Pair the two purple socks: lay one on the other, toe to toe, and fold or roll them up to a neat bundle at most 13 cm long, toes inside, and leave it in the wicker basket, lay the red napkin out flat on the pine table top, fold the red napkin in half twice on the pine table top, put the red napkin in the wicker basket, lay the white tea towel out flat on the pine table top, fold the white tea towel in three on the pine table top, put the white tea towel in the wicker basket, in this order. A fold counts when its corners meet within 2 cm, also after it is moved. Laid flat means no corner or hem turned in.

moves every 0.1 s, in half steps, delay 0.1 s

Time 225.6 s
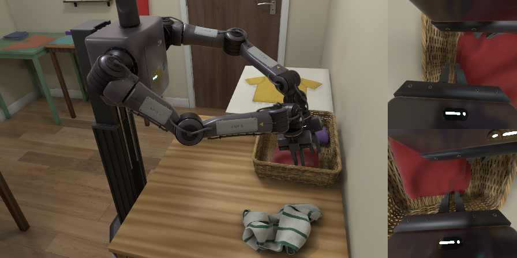C533 R585692476524596489592474471012e487636465 L606691490535584459416547527013e536603573

hold
R496496500 L496498498
hold
hold
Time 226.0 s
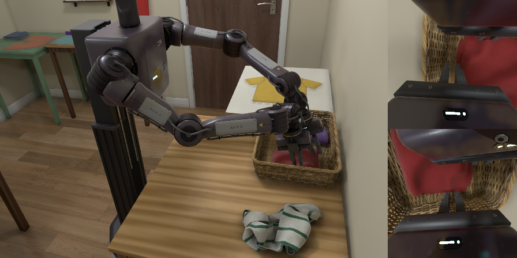C533 R584692475523597489592475470012e486637465 L606691488534584458416548526013e536604571

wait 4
R498498502 L498498502
hold
hold
hold
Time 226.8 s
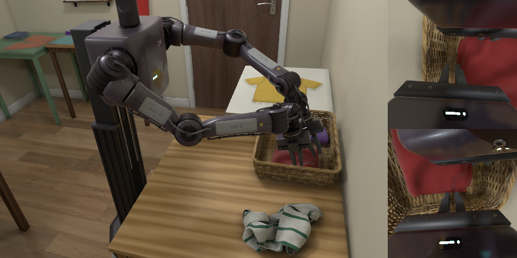C533 R584692476523597489592475470012e486637465 L606691488534584458416548526013e536604571

R508502503504498496500 L502504496492506499500
R521506508509496491500 L507510491482510500500
R527510509513496489500 L509514489478512502500
R529512509513496487500 L511516487476514503500
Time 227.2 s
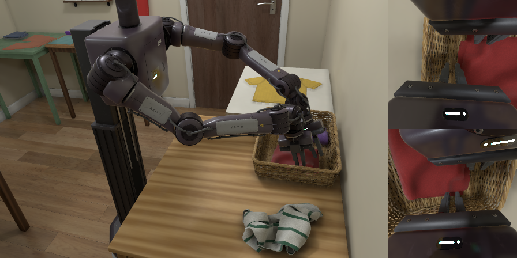C533 R588693477527596493592472471012e487636464 L607693486532580449417550526013e535607572

R523514508511496489500 L507518489480512500500
R515516504507496491500 L501518494486508499500
R504516504 L498514498
R498518500502500498500 L496514500
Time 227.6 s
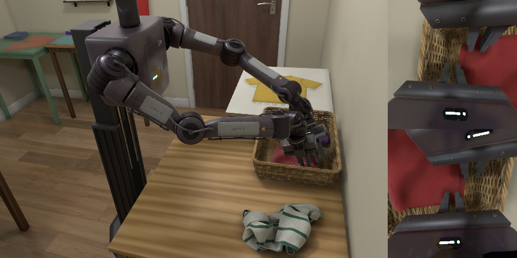C533 R593697478534594501590468471012e488635464 L609697484527573437419552526013e533613569

R496512500 L496510500
R496508500 L496506502500500500500
R500502498 L494502503
R505498493 L494502503
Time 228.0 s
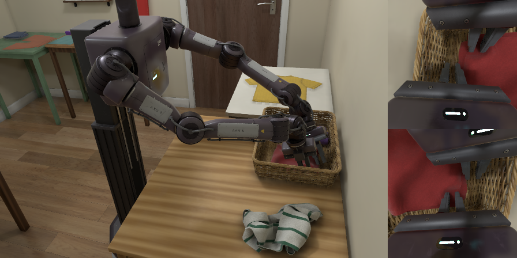C533 R593700478534594501590468471012e488635464 L609699484527573437419552526013e532615566

R509498489
R509498489
R507498491
R503498494
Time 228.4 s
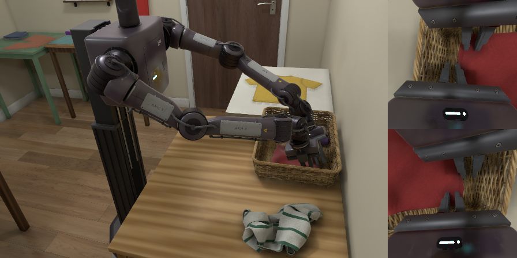C533 R595700476534594501590468471012e490632464 L609699484527573436419552526013e532615566

hold
hold
hold
R500496498
R504496496
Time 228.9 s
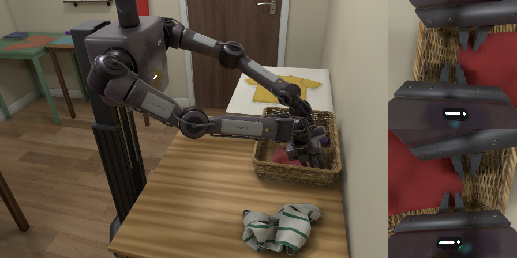C533 R596700475534594501590468471012e491630465 L609699484527573436419552526013e532615566

R505492493 L494500503
R505490493 L494496503
R502484498 L495488509504498500500
R496476500498500500500 L494478515506496499500
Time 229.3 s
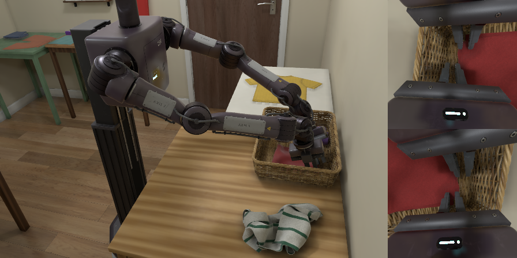C533 R598699474534594501590468471012e493627465 L609699484526573437419552526013e532615567

R488470505496500500500 L493470527512492499500
R485468510496502500500 L490468537518490498500
R483468510496502502500 L490468541522488498500
R485472510494502503500 L492474539522488498500e509462509
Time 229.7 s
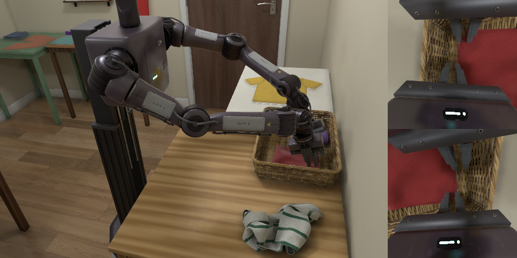C533 R597693476534594499590467471012e492629464 L608693491531579447418550526013e535609575

R489478509 L493482531516492498500
R491486507498500500500 L494488521510494501500
R492492503
L496496500502500500500
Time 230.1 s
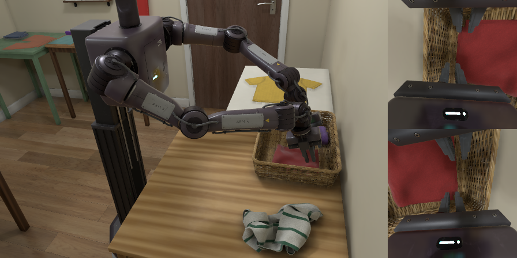C533 R595689477533594496590467471012e491630465 L608690497535584458416548526013e537603579

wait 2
L498498500
hold
R504502498500500496500 L495496509502498500500
R518510496497500490500 L492492521506498501500
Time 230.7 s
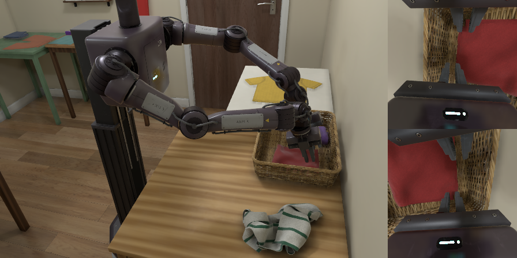C533 R595689477533594496590468471012e491631465 L608690497535584458416548527013e537602578

R528516495494500485500 L491490533510496503500
R536520494494500483500 L490488539510494503500
R533522492496500482500 L487490534510496501500
R526524495497500486500 L493492525508498501500
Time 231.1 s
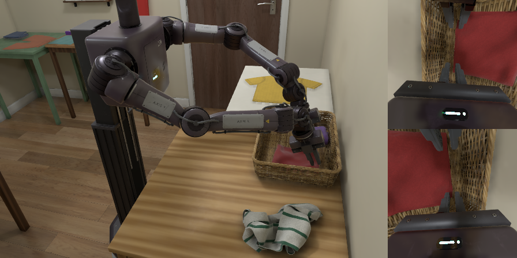C533 R602693476541591493587458472012e492629465 L606688503535587464415545527013e537600582

R515526494497500492500 L493494513504498502500
R508520495
R498516498
R494508501e508484521
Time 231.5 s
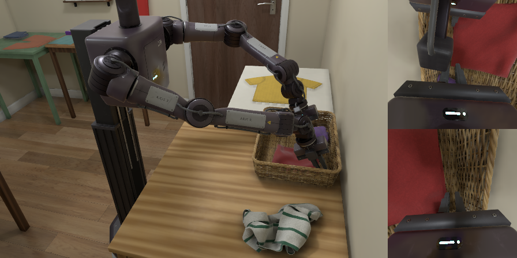C533 R607699475547588491584452473012e495624470 L606687506535588468414544527013e537598584

R490502497e501498510
R485502492e496506496
R485500488e495510488 L498500500
R484502484
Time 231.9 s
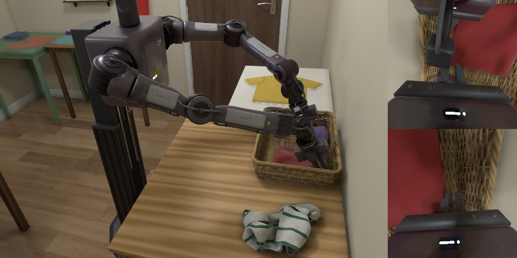C533 R607700475548588491584452474012e495623472 L605687506535588468414544527013e537598584

R484502486
R487500487
R487496493
R486486498500502502500
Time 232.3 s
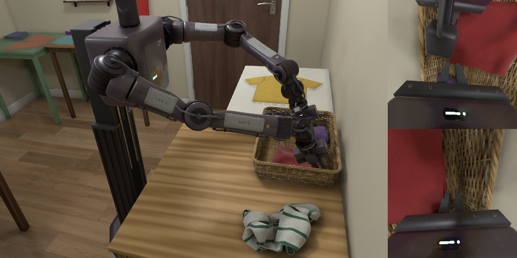C533 R606700473548587491584452474012e494627468 L606687507534588468414544527013e537598584

R482472502501502506500
R477462509503500510500
R469462511503500512500
R465464514504500516500
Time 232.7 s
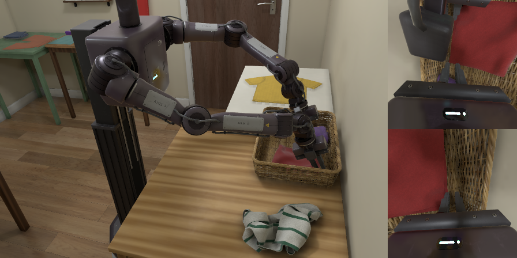C533 R604695473544590492585456473012e492629466 L606687506534588468414543527013e537598584

R469470513503500514500
R479478510501500510500
R484490504501502506500
hold
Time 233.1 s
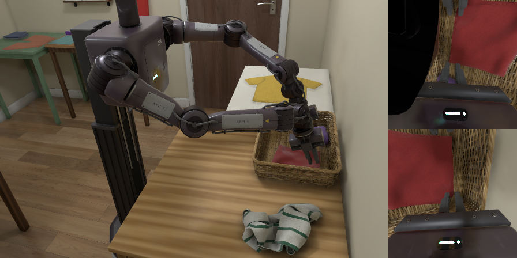C533 R598690476535593493589465472012e491630465 L606687507535588468414544527013e537598584

hold
hold
R496496498
R498498498
R503506490500500496500
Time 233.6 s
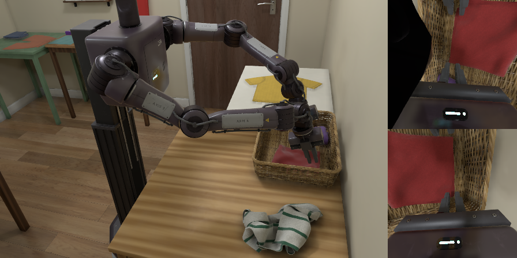C533 R597689476534594493589465471012e491630466 L606687506534588468414543527013e537598584

R510516481497500492500
R515522474497500490500
R518524476497500490500
R514524480497500490500
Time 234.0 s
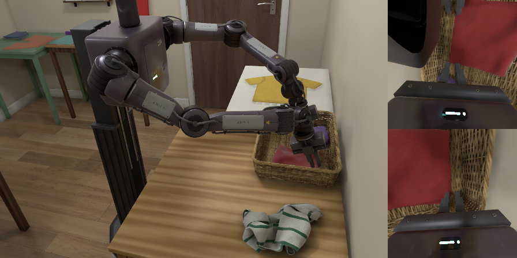C533 R600693472538592492588461472012e491629465 L606687506534588468414544527013e537598584

R509524487
R503522492
R500516498500500498500
R494512501
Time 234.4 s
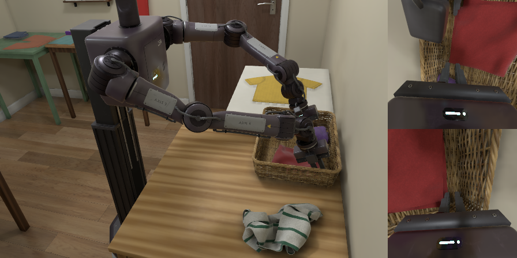C533 R604699469542590490586457472012e494626467 L606687506534588468414543527013e537598584

R492504499
R488500499
R484500502
R480500502
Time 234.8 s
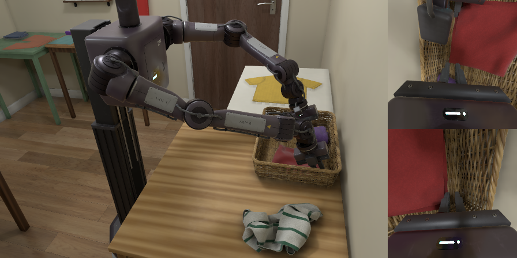C533 R604700469543590490586456472012e494625467 L606687507535588468414544527013e537598584

R480500502
R482500502
R486500501
R488490501
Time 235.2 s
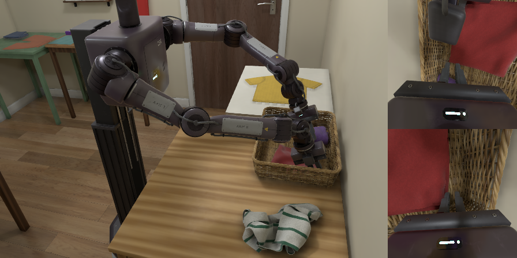C533 R602700470543590490586456472012e491630465 L606687506534588468414544527013e537598584

R488480503500500502500
R489468507502500504500
R485460512503500508500
R481462514503500510500
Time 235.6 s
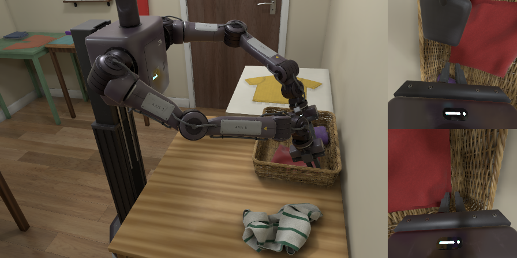C533 R600697471541591491586458472012e490632463 L606687506534588468414543527013e537598584

R480466516503498510500
R483476512503500508500
R489484507503500506500
R492490505
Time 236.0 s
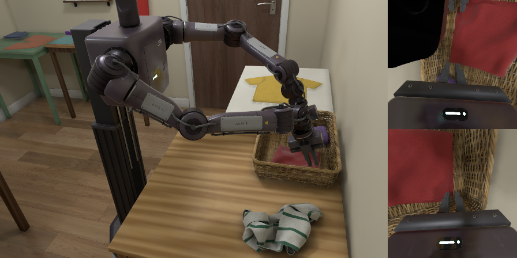C533 R597690474535593493589465471012e490631464 L606687507535588468414544527013e537598584

R494494503500500500500
R496498500
hold
hold
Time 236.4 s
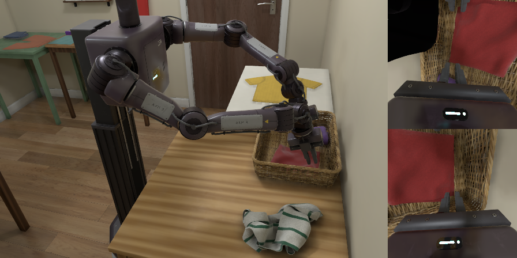C533 R597689475534594493589466471012e490631465 L606687506534588468414544527013e537598584

R486484498500500502500 L493498495493494507503
R475468495498500502500 L491498489485488514508
R471458491498502504500 L488498485482486518500
R467454489 L488496481478484520514
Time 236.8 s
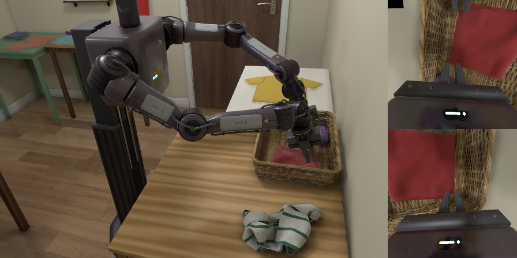C533 R594686474533594493590466471012e489633464 L605687505531588465411540521013e537599584

R467452489498500504500 L488498481478482520500
R466454487499500506500 L488500479478482520505
R471458489 L485502473478484520500
R475466491498502504500 L482504462480486518503
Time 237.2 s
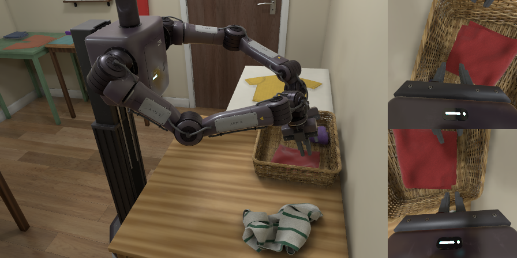C533 R588676471530595492591469471012e487636465 L603687501523586454404527503032e536604585

R481472490 L481508450484488516500
R485478492 L480512440485490514504
R487484491 L479512436485490514500
R487484489 L479514436487490511503
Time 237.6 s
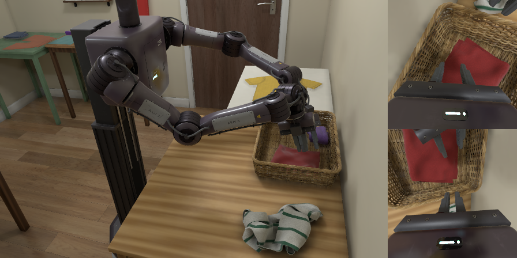C533 R584670470528596491591470470012e486638468 L600689490517581444401514491039e535609579

R487484489 L479512436487490511500
R489484491 L480514440487490511500
R491488493 L485514451491492509500
R492492497 L488518463494494505500
